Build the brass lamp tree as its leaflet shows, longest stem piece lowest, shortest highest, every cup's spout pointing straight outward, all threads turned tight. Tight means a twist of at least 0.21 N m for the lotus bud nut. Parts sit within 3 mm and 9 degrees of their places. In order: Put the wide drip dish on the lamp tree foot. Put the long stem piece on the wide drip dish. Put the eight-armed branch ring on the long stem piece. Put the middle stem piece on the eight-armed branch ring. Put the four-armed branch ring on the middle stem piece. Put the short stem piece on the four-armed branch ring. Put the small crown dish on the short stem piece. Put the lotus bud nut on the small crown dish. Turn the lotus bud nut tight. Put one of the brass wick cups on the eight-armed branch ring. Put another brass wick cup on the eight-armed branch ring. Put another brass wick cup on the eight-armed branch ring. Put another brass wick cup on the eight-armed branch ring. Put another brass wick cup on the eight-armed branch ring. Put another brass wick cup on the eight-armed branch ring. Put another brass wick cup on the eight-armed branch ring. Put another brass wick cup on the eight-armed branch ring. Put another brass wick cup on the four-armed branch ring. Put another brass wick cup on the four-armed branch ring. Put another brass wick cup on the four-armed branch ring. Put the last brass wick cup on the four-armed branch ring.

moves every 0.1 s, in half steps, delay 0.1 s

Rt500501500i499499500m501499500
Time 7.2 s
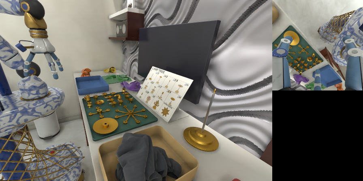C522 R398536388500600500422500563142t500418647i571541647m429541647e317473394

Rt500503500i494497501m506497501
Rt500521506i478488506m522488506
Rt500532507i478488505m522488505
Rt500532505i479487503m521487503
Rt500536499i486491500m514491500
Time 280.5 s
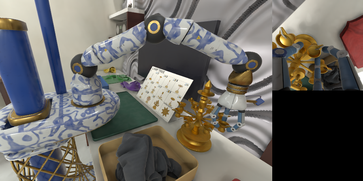C522 R591574351501600500439500421057t500443646i522513647m478513646e515488371

Rt500513501i498498500m503499500
Rt500510501
Ri498499500
hold
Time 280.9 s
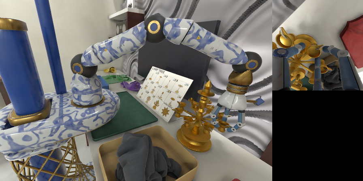C522 R591573351501600500439500421045t500455647i521512647m480512646e515488371

hold
hold
R500484500
R500466500
R497440501503498499500
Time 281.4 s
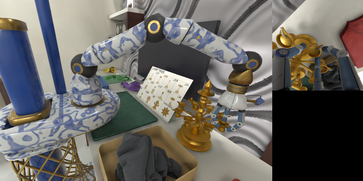C522 R591571351501600500439500421044t500457647i520511647m480512646e514487371

R494418504503496499500
R485398515505494498500
R479388530506494496500
R472388543509492495500
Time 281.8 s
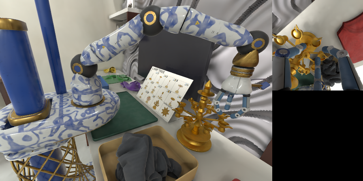C522 R589552353503600503442504419044t500457647i520511647m480512646e508476373

R465394553509490495500
R455410557507486499500
R445430562506482500500e438442514
R429460564504474502500
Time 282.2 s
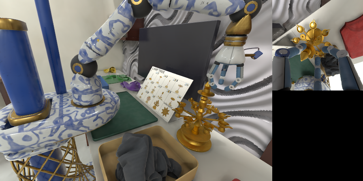C522 R580531365506599508450510414044t500457647i520511647m480512646e495462376

R414486568499462502500
R411512576497452503500
R413530581497446503500
R417542583497442503500
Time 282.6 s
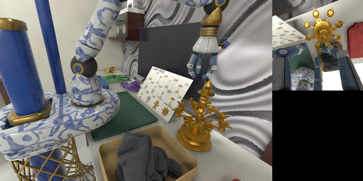C522 R562529380504600508478509403044t500457647i520511647m480512646e478451382

R417548583497440503500
R418550583495440502500
R421550582495438502500
R422550585497436501500
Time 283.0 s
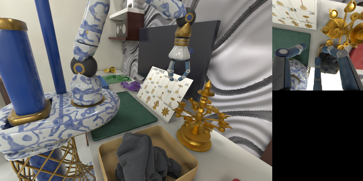C522 R543540398500600505523504403044t500457647i520511647m480512646e468446387

R423550583498436499500
R421550582498434499500
R420550584500434500500
R420550584500432500500
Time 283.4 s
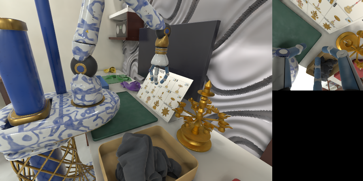C522 R523553419499600502572502431044t500457647i520511647m480512646e462445390

R423550583500432500500
R423550583500430500500
R422548585500430500500
R422548585500428500500
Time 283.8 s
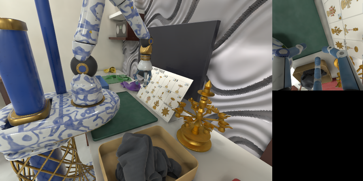C522 R508563434499600500596500471044t500457647i520511647m480512646e464446396

R422548585502426501500e531516534
R422548585502426501500e537520541
R421548587502426501500e537526552
R423546587502426501500e533530563
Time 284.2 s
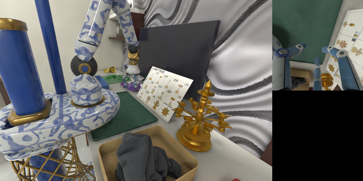C522 R490574453500600499596500527044t500457647i520511647m480512646e471451406

R424546586502424501500e530536570
R425546584502424501500
R425546584504426502500
R425546584502426501500
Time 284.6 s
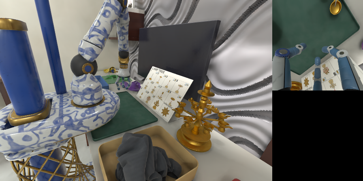C522 R473584472500600499565501576044t500457647i520511647m480512646e476460423

R425546582502426501500
R431544578502430501500
R440540568503438499500
R455530551503452499500
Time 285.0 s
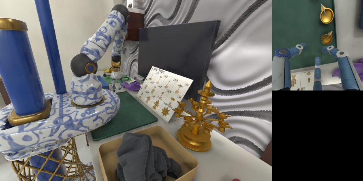C522 R457594489500600499516501599044t500457647i520511647m480512646e476473440

R472518532502470501500
R489508515502486501500
hold
hold
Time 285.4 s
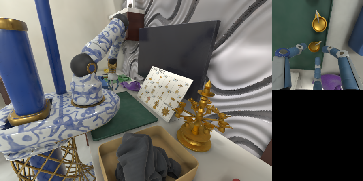C522 R452598495500600500496500600044t500457647i520511647m480512646e476477444

hold
hold
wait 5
R502498501
hold
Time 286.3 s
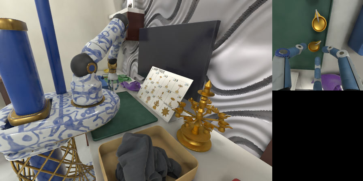C522 R452598495500600500496500600044t500457647i520511647m480512646e476476444

hold
hold
R501506498
R501514498e507510505
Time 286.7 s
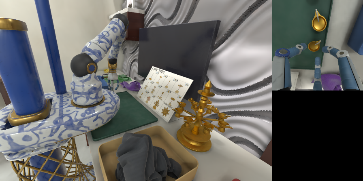C522 R452599495500600500496500600044t500457647i520511647m480512646e476477444

R501522498
R503526499
R501524498
R501520498
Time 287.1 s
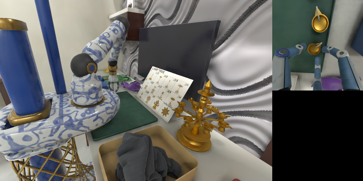C522 R453604495500600500496500600044t500457647i520511647m480512646e477480447

R501516498
R500510500
hold
hold
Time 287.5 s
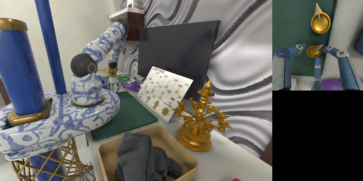C522 R453606495500600500496500600044t500457647i520511647m480512646e476482448

hold
Rt500510500i492496500m508495500
hold
Rt500507500
Rt500505499i495496499m505497500
Rt500507498i492494497m507495498
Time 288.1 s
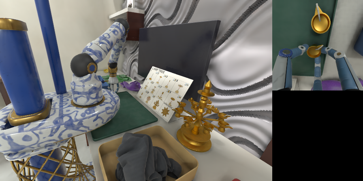C522 R453606495500600500496500600032t500463647i515509648m485509647e476481448

Rt500509498i490492496m510494497
Rt500511497i488491494m512492495
Rt500513496i486490492m514491493
Rt500515496i485489491m516490491
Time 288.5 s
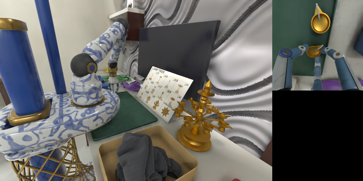C522 R453606495500600500496500600029t500464647i514508648m486508648e476481448

hold
hold
R501480498
R507458494500502500500
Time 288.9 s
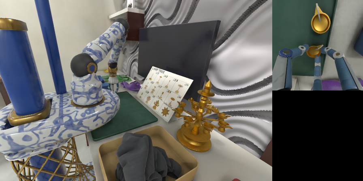C522 R453606495500600500496500600029t500464647i514508648m487508648e476480447

R524440478500506500500
R546432462500508500500
R564432444500512500500
R579440429499514502500
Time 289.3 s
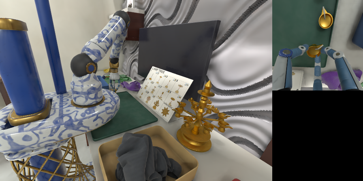C522 R460592489500600501501499600029t500464647i514508648m487508648e479468433

R588446422497514501500e528454405
R591452420498516499500e521460407
R589456420498516499500
R592456419497516501500
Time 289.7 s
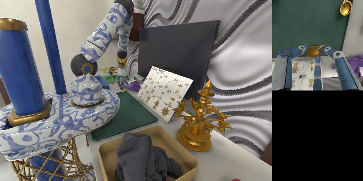C522 R479581472500600501512499599029t500464647i514508648m487508648e483459413

R592458419497518501500
R593460419500518500500
R591460420500516500500
R592462419498516499500
